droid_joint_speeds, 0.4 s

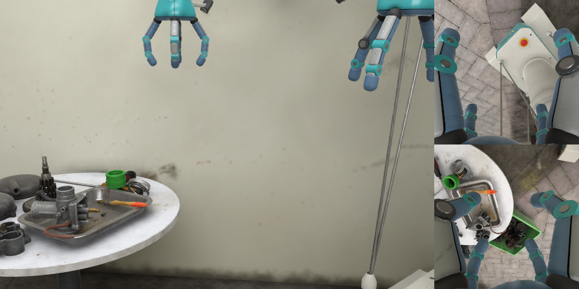R joints -2 38 7 100 39 -97 -53, 326 -499 336, 1 -1 -100, 60 80 0, 79, tips 0 -47 123, 45 0 123, 0 45 123, -45 0 123. L joints 65 7 -91 90 -121 77 11, 288 -40 335, 0 0 -100, 0 -100 0, 126, tips 0 73 123, 73 0 123, 0 -73 123, -73 0 123. Torso joints 381. Camera 831 261 396, -60 -76 -25, -78 62 0

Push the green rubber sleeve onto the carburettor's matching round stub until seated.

[0.16, 0.04, 0.26, -0.34, -0.01, -0.04, 0.28, 0.41, 0.000, 0.015, 0.000, -0.003, 0.000, 0.001, 0.000, -0.003, 0.001, 0.003, 0.000, 0.001, 0.00, 0.00, 0.00, 0.00, 0.00, 0.00, 0.00, 0.00, 0.000, 0.000, 0.000, 0.000, 0.000, 0.000, 0.000, 0.000, 0.000, 0.000, 0.000, 0.000, 0.000]
